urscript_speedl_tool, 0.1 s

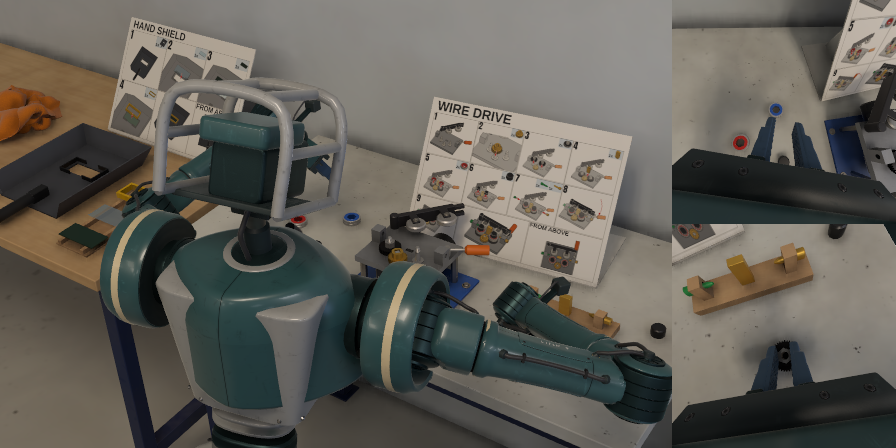R 302 1241 1411, 35 84 41, 76 0 -64, 17. L -85 1114 1852, 48 81 33, 55 0 -83, 25. Base. Camera 1268, -3 56 83, 100 6 0

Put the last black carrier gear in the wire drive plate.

speedl(in_tool([0.050, -0.049, -0.076, 0.05, 0.00, -0.07]), a=5) # right
rq_move(255) # right
speedl(in_tool([0.000, 0.000, 0.000, 0.00, 0.00, 0.00]), a=5) # left
rq_move(198) # left
set_base([0.000, 0.000, 0.00])
